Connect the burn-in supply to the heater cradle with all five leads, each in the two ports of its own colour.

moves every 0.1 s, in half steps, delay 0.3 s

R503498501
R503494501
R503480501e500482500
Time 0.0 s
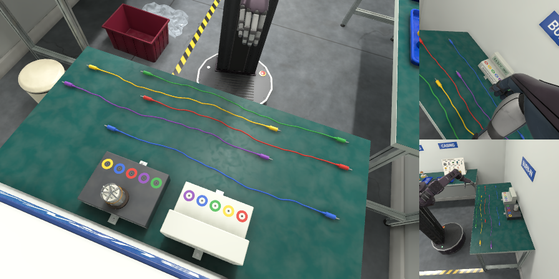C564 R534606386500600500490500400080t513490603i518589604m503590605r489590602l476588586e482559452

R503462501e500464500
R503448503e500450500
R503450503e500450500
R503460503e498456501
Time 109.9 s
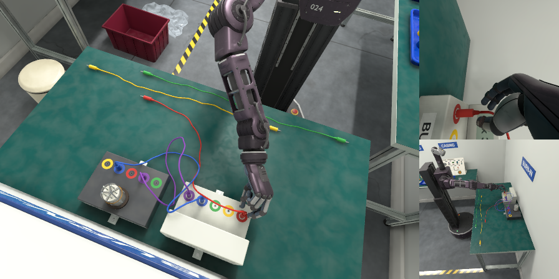C564 R531650279458568439561471426018t512525605i520555606m506555605r492534555l482533550e516594379

R514422531
R512436523e485458519
R510452515e487472518
R507472510
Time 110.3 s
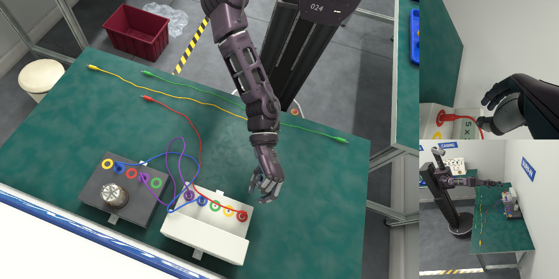C564 R535637286458568439560471426017t512525605i520554605m506555605r492534555l482533550e511582382

hold
hold
hold
hold
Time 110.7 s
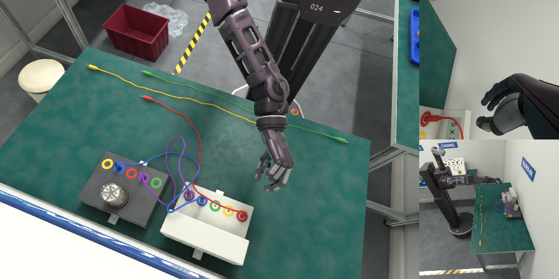C564 R536627290458568439560471426017t512525605i520554605m506554605r492534555l482533550e509575385

hold
R500500500
hold
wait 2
B500499500
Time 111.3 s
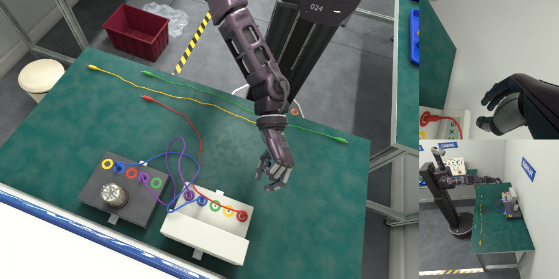C564 R536627289458568439560471426017t512525605i520554605m506554605r492534555l482533550e509575385

B502491500
B506478500
B510463500
B513453500
B514449500
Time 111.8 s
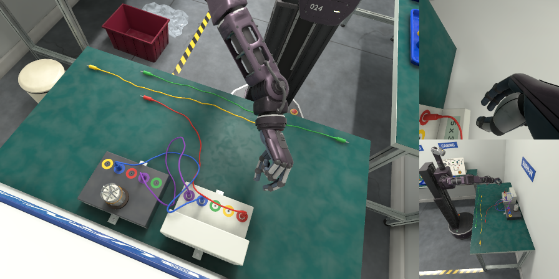C564 R535627289458568439561471426017t512525605i520554605m506554605r492534555l482533550e508575385

B513454500
B510464500
B506480500
hold
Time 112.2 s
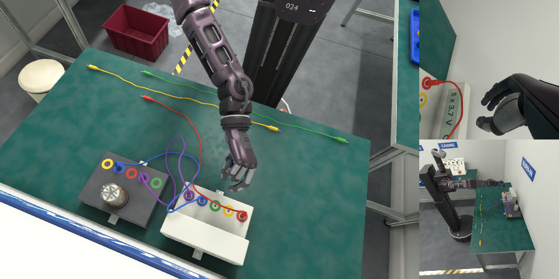C564 R514628289458568439560471426017t512525605i520554605m506554605r492534555l482533550e490575385

hold
hold
hold
hold
